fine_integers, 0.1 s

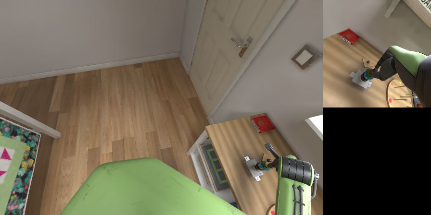R 427 -352 159, 0 0 -100, 70 -71 0, 3, tips 15 34 124, 15 60 125, 6 44 68, -10 41 61. Base. Camera 108 34 789, 44 26 -86, 51 -86 0
42735,-35187,15903,-29050,-11917,-14,299,1504,3404,12407,1550,6039,12536,648,4366,6818,-995,4110,6083,0,0,0

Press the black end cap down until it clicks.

42735,-35207,15489,-28996,-12043,-15,25,1510,3795,12297,1548,5667,12431,638,4373,6815,-990,4117,6161,-9,0,3
